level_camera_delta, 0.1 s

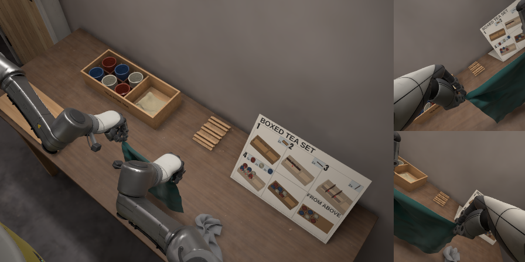R -105 1012 519, 4 100 5, 65 -7 76, 0, tips 17 44 135, 26 55 136, 6 54 136, -11 51 131. L -277 1011 664, 4 100 5, -65 7 -76, 0, tips 18 -48 133, 27 -59 136, 6 -51 134, -11 -51 132. Base. Camera 1300, -2 83 56, 100 2 0

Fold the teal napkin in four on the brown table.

R500500500500500500501t502519493i497489496m500494497r500501500 L500500500t501490496i496511496m500501499r500499500 B500500500
